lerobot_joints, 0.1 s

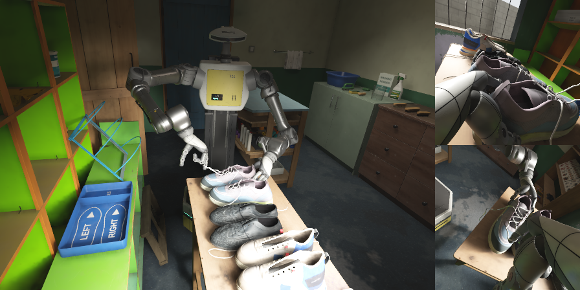R joints 84 52 -95 73 -55 56 109, 666 -164 322, 9 -20 -98, -6 98 -21, 59, tips 10 0 134, 16 102 136, 7 47 80, -11 43 71. L joints 20 28 -30 108 35 -47 64, 647 79 237, 6 -77 -64, -100 -7 -2, 66, tips 11 -7 134, 28 -89 135, 9 -90 135, -10 -93 131. Torso joints 685. Base. Camera 1611 -123 869, -90 6 -43, 4 100 5
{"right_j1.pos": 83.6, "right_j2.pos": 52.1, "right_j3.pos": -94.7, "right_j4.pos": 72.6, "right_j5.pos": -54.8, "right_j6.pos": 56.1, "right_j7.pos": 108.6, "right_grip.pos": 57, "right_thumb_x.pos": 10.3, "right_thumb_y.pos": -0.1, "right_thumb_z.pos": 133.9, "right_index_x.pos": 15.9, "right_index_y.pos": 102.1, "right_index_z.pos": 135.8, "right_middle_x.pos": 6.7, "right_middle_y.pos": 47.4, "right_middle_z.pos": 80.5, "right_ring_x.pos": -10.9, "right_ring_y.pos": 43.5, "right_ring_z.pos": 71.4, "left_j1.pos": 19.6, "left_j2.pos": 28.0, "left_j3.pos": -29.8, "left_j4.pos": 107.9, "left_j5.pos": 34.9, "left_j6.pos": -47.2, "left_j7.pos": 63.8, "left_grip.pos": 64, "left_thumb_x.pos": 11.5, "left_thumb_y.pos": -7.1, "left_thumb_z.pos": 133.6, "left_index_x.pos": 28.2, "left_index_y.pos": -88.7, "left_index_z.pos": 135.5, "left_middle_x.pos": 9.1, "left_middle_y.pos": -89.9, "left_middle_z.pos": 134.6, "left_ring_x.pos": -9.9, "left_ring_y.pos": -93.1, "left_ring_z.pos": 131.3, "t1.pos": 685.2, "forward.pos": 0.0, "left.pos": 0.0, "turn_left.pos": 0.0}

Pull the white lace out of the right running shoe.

{"right_j1.pos": 80.2, "right_j2.pos": 52.8, "right_j3.pos": -90.1, "right_j4.pos": 71.3, "right_j5.pos": -49.1, "right_j6.pos": 57.2, "right_j7.pos": 102.4, "right_grip.pos": 56, "right_thumb_x.pos": 10.2, "right_thumb_y.pos": 0.0, "right_thumb_z.pos": 133.9, "right_index_x.pos": 16.0, "right_index_y.pos": 101.9, "right_index_z.pos": 135.8, "right_middle_x.pos": 6.7, "right_middle_y.pos": 47.6, "right_middle_z.pos": 80.1, "right_ring_x.pos": -10.9, "right_ring_y.pos": 42.9, "right_ring_z.pos": 71.1, "left_j1.pos": 19.1, "left_j2.pos": 27.9, "left_j3.pos": -30.2, "left_j4.pos": 106.2, "left_j5.pos": 35.2, "left_j6.pos": -46.6, "left_j7.pos": 63.0, "left_grip.pos": 49, "left_thumb_x.pos": 16.6, "left_thumb_y.pos": -57.5, "left_thumb_z.pos": 121.6, "left_index_x.pos": 23.2, "left_index_y.pos": -58.7, "left_index_z.pos": 129.2, "left_middle_x.pos": 6.0, "left_middle_y.pos": -70.7, "left_middle_z.pos": 131.5, "left_ring_x.pos": -11.0, "left_ring_y.pos": -86.4, "left_ring_z.pos": 131.3, "t1.pos": 684.0, "forward.pos": 0.0, "left.pos": -0.2, "turn_left.pos": 0.0}
